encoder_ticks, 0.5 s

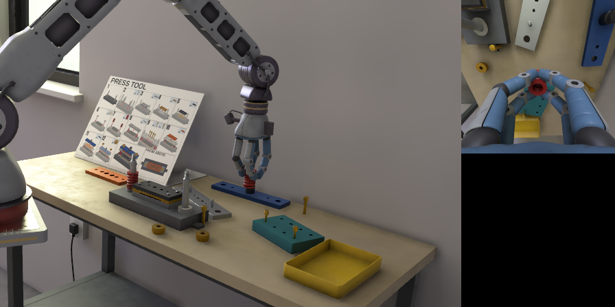R joints 3 36 94 -1 49 -27, 883 -38 928, 1 -1 -100, 91 41 0, 0, tips 19 -7 146, 18 7 146, -18 8 146, -18 -9 146. Torso joints 395. Camera 214 -1160 1308, 46 85 -25, 89 -46 8
2087,2460,3120,2039,2607,1741,0,19,-7,146,18,7,146,-18,8,146,-18,-9,146,395

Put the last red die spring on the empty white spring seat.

2061,2286,3327,2039,2580,1767,0,19,-4,144,18,2,144,-18,2,144,-18,-4,144,395
